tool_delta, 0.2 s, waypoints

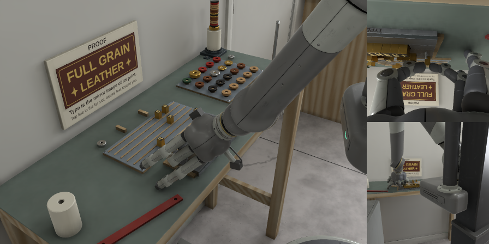R -31 591 720, -58 71 41, -58 -1 -82, 7, tips 0 -17 158, 30 94 177, 0 13 160, -30 94 176. Base. Camera 631, -2 57 82, 100 3 0

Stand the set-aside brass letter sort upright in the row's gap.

R500500500500500500497t500501500i500500500m500499500r500501499 B500500500
